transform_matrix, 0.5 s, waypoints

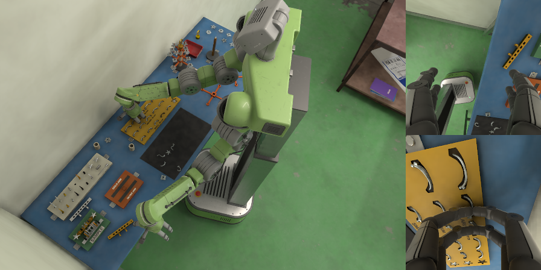R 555 -26 10, -9 -17 -98, 88 -47 0, 0, tips 18 -7 130, 18 6 131, -18 5 130, -18 -6 130. L 297 533 129, 0 0 -100, 98 -18 0, 126, tips 18 74 147, 18 -74 147, -18 -74 147, -18 74 147. Base. Camera 149 791 1505, 2 -47 -88, -97 -21 9
right matrix: 0.458 0.885 -0.086 0.555 0.869 -0.466 -0.167 -0.026 -0.188 0.002 -0.982 0.010; gripper: 0.000; thumb: 0.018 -0.007 0.130; index: 0.018 0.006 0.131; middle: -0.018 0.005 0.130; ring: -0.018 -0.006 0.130
left matrix: 0.176 0.984 0.001 0.297 0.984 -0.176 0.000 0.533 0.000 0.001 -1.000 0.129; gripper: 0.126; thumb: 0.018 0.074 0.147; index: 0.018 -0.074 0.147; middle: -0.018 -0.074 0.147; ring: -0.018 0.074 0.147
base: 0.000 0.000 0.000

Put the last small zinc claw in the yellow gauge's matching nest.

right gripper: 0.012; thumb: 0.018 -0.015 0.130; index: 0.018 0.016 0.131; middle: -0.018 0.015 0.131; ring: -0.018 -0.015 0.130
left matrix: 0.176 0.984 0.001 0.298 0.984 -0.176 0.000 0.532 0.000 0.001 -1.000 0.129
